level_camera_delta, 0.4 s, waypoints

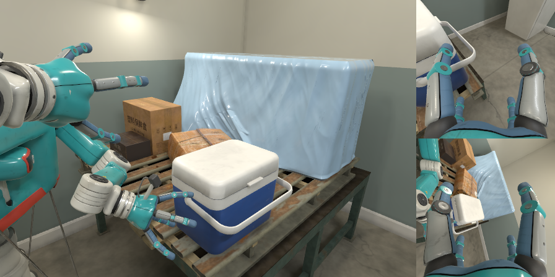R -167 77 398, 16 19 97, 95 -31 -10, 126, tips 0 -73 123, 72 0 123, 0 72 123, -72 0 123. L -59 408 506, 88 47 13, 41 -58 -70, 126, tips 0 72 123, 73 0 123, 0 -73 123, -73 0 123. Camera 748, 1 35 94, 100 -2 0

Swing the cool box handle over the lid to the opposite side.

done
